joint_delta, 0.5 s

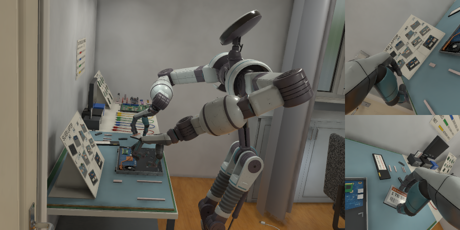R joints 81 52 -95 132 34 -104 123, 517 -203 89, 1 -1 -100, 74 -68 1, 47, tips 19 26 153, 34 91 155, 10 95 155. L joints 5 101 -24 128 3 -29 76, 559 456 166, 37 17 -91, -90 33 -30, 16, tips 24 -32 133, 26 -84 135, 9 -54 93. Torso joints 544. Base. Camera 702 1826 751, -18 -95 -25, -98 15 11

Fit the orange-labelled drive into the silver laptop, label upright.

R518449458530442581370485t504525494i498487497m499487497 L497498503499501500497501t500500500m500500500 B500500500
